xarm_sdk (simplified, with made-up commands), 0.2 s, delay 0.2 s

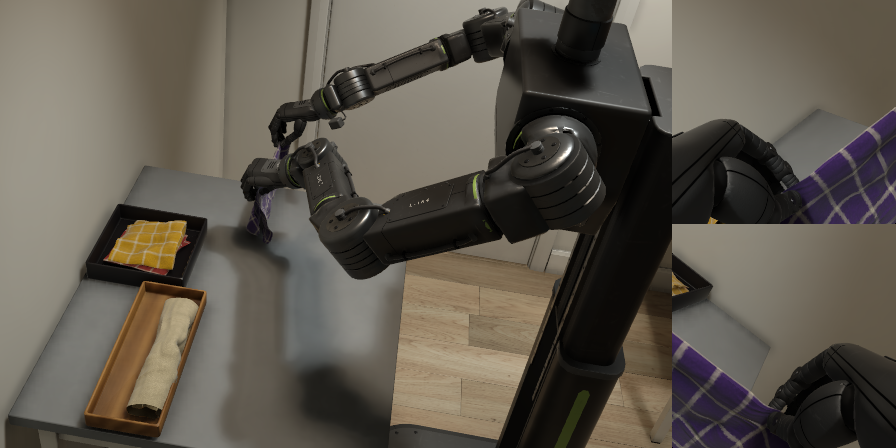R 511 -367 117, 23 6 -97, 97 -5 23, 0, tips 14 39 102, 18 49 105, 3 46 104, -11 44 102, -23 45 92. L 519 -192 118, 18 -26 -95, -96 18 -23, 0, tips 13 -37 102, 18 -48 104, 3 -48 104, -11 -45 102, -23 -47 92. Base. Camera 286 1093 1111, 5 -78 -63, -98 -15 11
right.set_servo_cartesian([510.9, -366.7, 117.5, 166.9, -3.8, 87.9])
right.set_gripper_position(0)
right.move_thumb(14.0, 38.7, 102.0)
right.move_index(17.9, 48.8, 104.8)
right.move_middle(3.3, 45.8, 103.6)
right.move_ring(-10.5, 43.7, 101.8)
right.move_little(-23.3, 45.4, 92.1)
left.set_servo_cartesian([518.6, -192.2, 118.5, -166.4, -12.6, -103.5])
left.set_gripper_position(0)
left.move_thumb(13.4, -36.7, 102.2)
left.move_index(17.8, -48.3, 104.2)
left.move_middle(3.1, -47.9, 104.0)
left.move_ring(-10.6, -45.2, 102.3)
left.move_little(-22.6, -46.9, 91.9)
base.move(0.0, 0.0, 0.0)

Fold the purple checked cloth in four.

right.set_servo_cartesian([472.7, -367.1, 129.2, 166.1, -3.8, 88.3])
right.move_thumb(14.8, 51.4, 96.0)
right.move_index(16.8, 39.1, 101.4)
right.move_middle(3.5, 43.7, 102.6)
right.move_ring(-10.5, 43.6, 101.8)
right.move_little(-23.2, 45.3, 92.1)
left.set_servo_cartesian([479.6, -192.2, 130.5, -165.8, -12.8, -103.7])
left.move_thumb(14.4, -49.8, 96.1)
left.move_index(16.8, -40.7, 101.8)
left.move_middle(3.4, -44.4, 102.6)
left.move_ring(-10.6, -45.1, 102.3)
left.move_little(-22.7, -46.8, 91.9)
